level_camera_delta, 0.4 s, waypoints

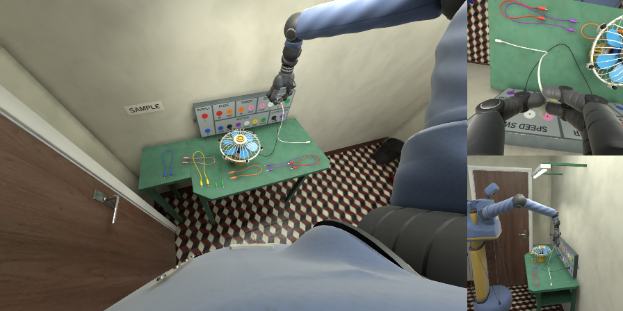R 255 535 793, -1 100 3, -93 0 -36, 0, tips 0 -12 159, 15 4 159, -15 11 161. Base. Head -12 53. Camera 848, 0 80 60, 100 0 0

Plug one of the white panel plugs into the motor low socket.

R425598509502500501500t500514491i500492495m500486493 B500500500
